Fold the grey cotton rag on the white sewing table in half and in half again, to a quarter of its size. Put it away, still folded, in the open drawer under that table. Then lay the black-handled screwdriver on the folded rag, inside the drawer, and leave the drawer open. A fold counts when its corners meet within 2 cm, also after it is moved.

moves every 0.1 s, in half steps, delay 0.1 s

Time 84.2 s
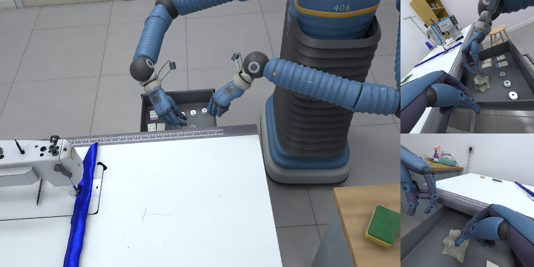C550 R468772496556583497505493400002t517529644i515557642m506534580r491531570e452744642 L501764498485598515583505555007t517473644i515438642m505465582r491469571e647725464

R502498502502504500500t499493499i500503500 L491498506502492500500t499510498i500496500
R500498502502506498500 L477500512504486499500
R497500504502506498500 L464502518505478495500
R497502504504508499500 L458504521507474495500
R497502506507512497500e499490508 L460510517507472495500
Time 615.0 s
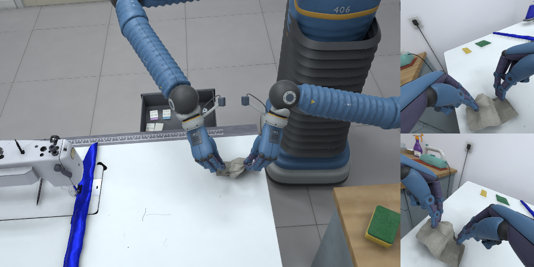C550 R500749428544590494496495400000t514533644i517543643m506536574r491535558e427682565 L520747427456590501497497600000t516468644i515452643m507464574r491465560e663732462

R502490502
Rt501506499i501494496r499501498
Rt501501499i501499498m500500497r499500500
Rr500499503
R498498502504500499500r501498505
R494502501509500497500m500499498
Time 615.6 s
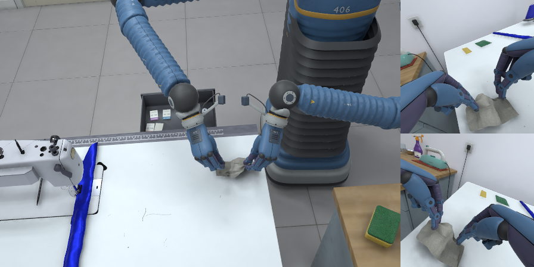C550 R500748429544590494496495400000t515533644i516546642m506536574r490535558e427682566 L520747427456590501497497600000t516468644i515452643m507464574r491465560e663732462

R486506498517500495500i500497499m500499499r500499502
R478510496523502494500r500499502
R474512497528502493500m500499500
R476512500528500493500
R482510499521500494500e506488467
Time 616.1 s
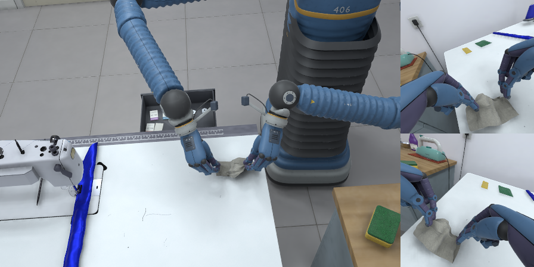C550 R496751428548587508495512401000t515533644i515546642m506536575r491533563e427681561 L520747427456590501497497600000t516468644i515452643m507464574r491465560e663732462

R490510500515500497500t500500499m500500499e507490475
R498512502
R504516501
R510514502
R514508502
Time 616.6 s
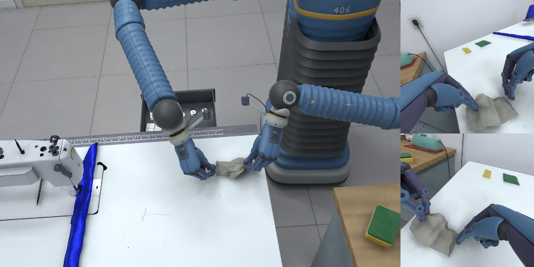C550 R493755429551584519496524403000t515534644i515546643m506536575r491533563e429680557 L520747427456590501497497600000t516468644i515452643m507464574r491465560e663732462

R518504501t500500498m500499500
R518502501
Rt500501499i501492498
Rt500506499i502486495m500500498
Rt501510499i503482493r500501498
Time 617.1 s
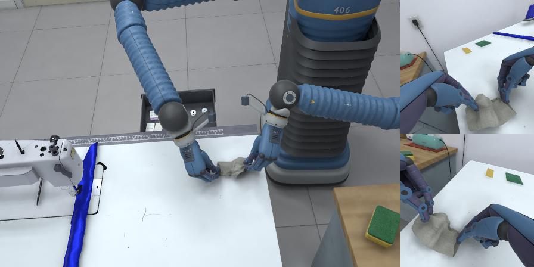C550 R496757429551584519496524403000t516535643i515547643m506536575r491533563e429680555 L520747427456590501497497600000t516468644i515452643m507464574r491465560e663732462

Rt501511498m500500497r500501497
Rt500512498i501484492m501500497r500501497
R504496501i499484492r500501497
Rt500512499m501500497
R504498503t500513499i500483492m501500496r500501498
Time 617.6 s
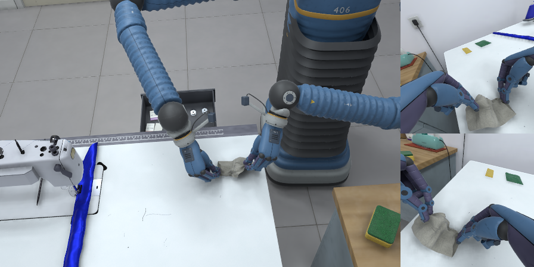C550 R496757429551584518496524403000t516535644i519544644m506537574r491534560e429680555 L520747427456590501497497600000t516468644i515452643m507464574r491465560e663732462

R504500503
R504498503i494487493
Ri492490494
hold
Rt503513499i499485492m501500496
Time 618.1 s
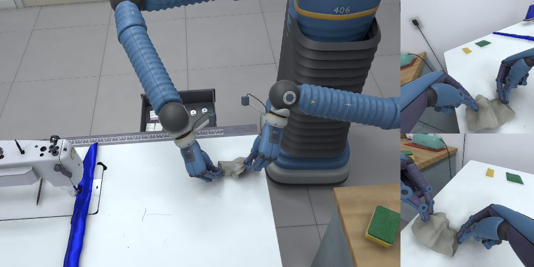C550 R497758429551584518496524403000t513536643i519543643m506537573r491535558e429680555 L520747427456590501497497600000t516468644i515452643m507464574r491465560e663732462

Rt503512499i502486493
R502498502t503514499i503485492
R504498503i503484492
R504500503
Rt504512499i502487493
R504498503t503510499i500488494
Rt503512499i500487493
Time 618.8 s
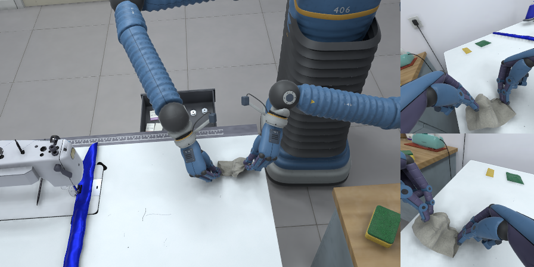C550 R497758429551584518496524403000t513534643i518543643m506536573r491535558e429680555 L520747427456590501497497600000t516468644i515452643m507464574r491465560e663732462

R504500503t503513499i501485493
Rt503514499i501485492
hold
hold
L502490513494500501500
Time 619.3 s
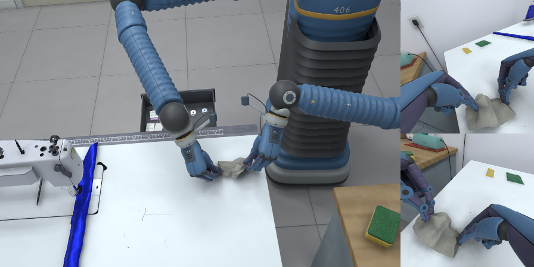C550 R497758429551584518496524403000t512533643i515542643m506536572r491535558e429680555 L520747427456590501497497600000t516468644i515452643m507464574r491465560e663732462

L502484523490500500500
L503480529488500500500
L505482531488500498500
L502488533488500498500
L500494535490500500500e496496501
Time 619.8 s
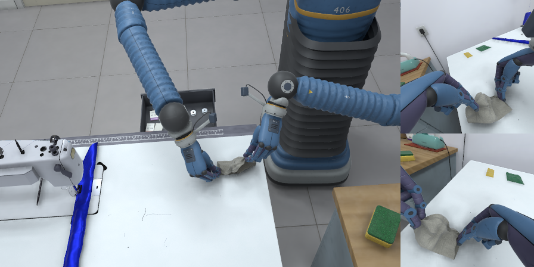C550 R497758429551584518496524403000t512533643i516542643m506536572r491535558e429680555 L521744433456590492496507600000t516468644i515452643m507464574r491465560e663732462

L500498535490502500500
L500502533490500500500
L500506533490500500500
L499504528492500501500
L499500518494500499500
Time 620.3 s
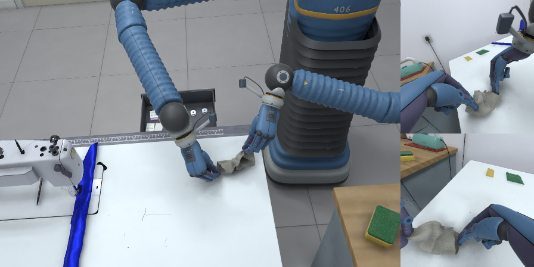C550 R497758429551584518496524403000t512533643i516542643m506536572r491535558e429679555 L520745441456588484497516599000t516468644i515452643m507464574r491465560e663732462

hold
hold
hold
L499500506498506500500
L496504511494512499500
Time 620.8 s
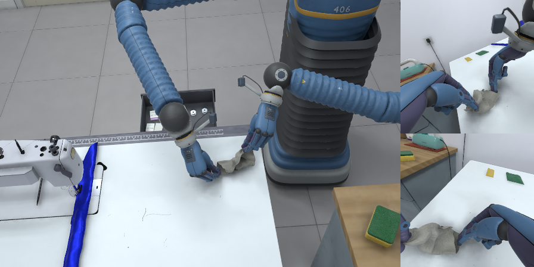C550 R497758429551584518496524403000t512533643i516542643m506536572r491535558e429679555 L520746442457588482497518598000t516468644i515452643m507464574r491465560e663732462

L493508517491518496500
L490512523489520496500e505492495
L488512524489522496500
L488512522489524496500
L491508519490520498500
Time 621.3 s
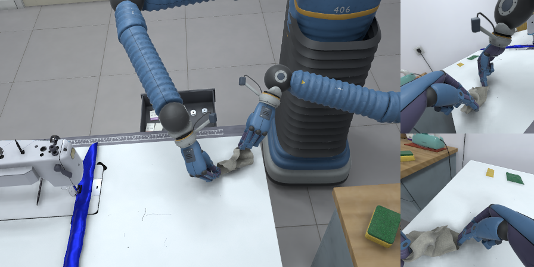C550 R497758429551584518496524403000t512533643i516542643m506536572r491535558e429680555 L517749447457588482515527595000t516468644i515452643m507464574r491465560e665731461

L494506513492514499500
L497502508
hold
L502496502
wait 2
R498500498 L502496502
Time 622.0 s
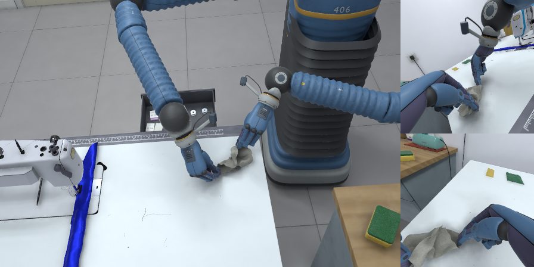C550 R497758429551584518496524403000t512533643i516542643m506536572r491535558e429680555 L515751449456588482523531592000t516468644i515452643m507464574r491465560e666731461

R493500495
R491502492
R492504490
R492504490
R492506490
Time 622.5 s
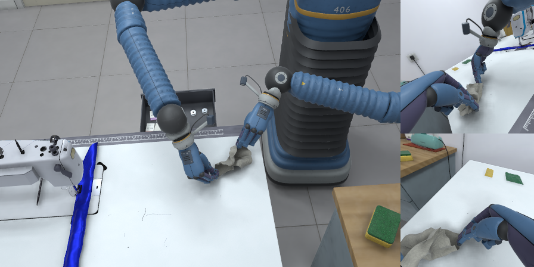C550 R495758427551584518496524403000t512533644i516542642m506536572r491535558e429680553 L515751449456588482523531592000t516468644i515452643m507464574r491465560e666731461

R492506490
R491506492
R494506497
hold
hold
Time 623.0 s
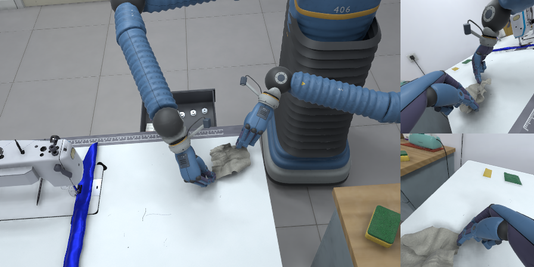C550 R493758424551584519496524403000t512533644i516542642m506536572r491535558e430680552 L515751449456588482523531592000t516468644i515452643m507464574r491465560e666731461

R500506502
hold
R500504502
L502498502498500500500
R498502502 L503504507494502501500
L506510511490502500500
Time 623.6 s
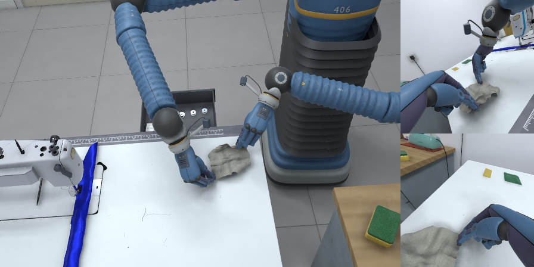C550 R493758424551584519496524403000t512533644i516542642m506536572r491535558e430680552 L515751449456588481523531592000t516468644i515452643m507464574r491465560e666731461

L508516514486502499500e502504502
Ri502486493 L506514513486502501500e502504502
L506512511486502501500
R502502502 L506510509490502500500
hold
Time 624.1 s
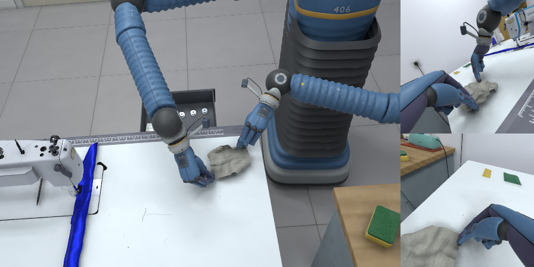C550 R492758424551584518496524403000t512533644i515542642m506536572r491535558e430680552 L516755452456585472525542587000t516468644i515452643m507464574r491465560e667732462

R500500502
hold
R502502502
hold
R502500502
L502498500
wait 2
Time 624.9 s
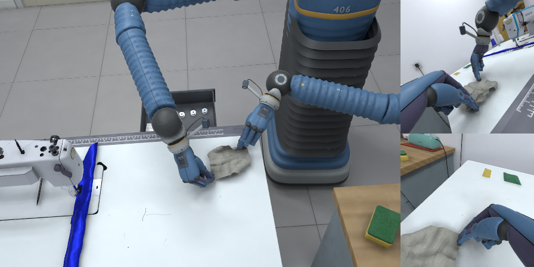C550 R492758424551584518496524403000t512533644i516542642m506536572r491535558e430680552 L517756452456585471526543586000t516468644i515452643m507464574r491465560e668733462

hold
Rt503514499i502487493m501500497 Li502507497m500500497
Rt503507500i501497496m501499500r500498504 Lt499498500i501501498m500501500r500502503
Rt503496501i500510499m501500503r500499508 Lt498505500i500493499m500500502r500502507
Rt502492501i499516500r500497511 Lt498509500i500490499m500500503r500501507
Rt500491501i499515501m501500503r500498508 Li500490500m500500503r500501507
Ri499514502m500500503r500498505 Lm500500503
Rt498496500i499513503m500500503 Lr500501502
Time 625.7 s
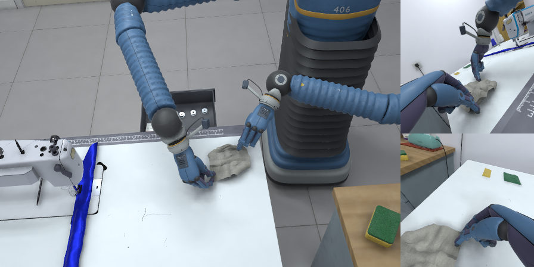C550 R492758424551584518496524403000t517528645i516551640m506534575r491532569e430680552 L517756452456585471526543586004t516473644i515443642m506465577r491467569e668733462

Ri498512503m500500503 Lt498503500i499500501m500500502
Ri498512504m500500503 Lt498503500
Ri498512504 Lt498504500m500500502
R502498502i498512504 L502494502t497504500m500500502
R502490502i498513504m500501502 L503482505t497504499m500500503
R504480503 L505474505
